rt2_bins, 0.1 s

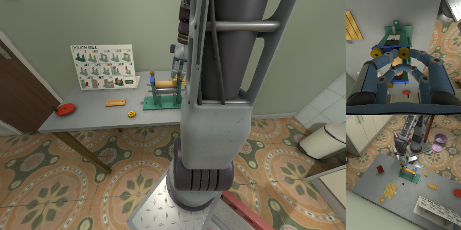R 614 -309 192, 13 12 -98, -67 74 0, 18, tips 19 -16 146, 18 19 146, -18 4 145, -18 -5 145. Base. Head -51 47. Camera 292 128 480, 43 -53 -73, -78 -62 0

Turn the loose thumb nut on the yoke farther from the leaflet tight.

0 128 128 128 128 128 128 172 128 120 128 128 138 130 128 128 128 128 128 128 128 128 128 128 128
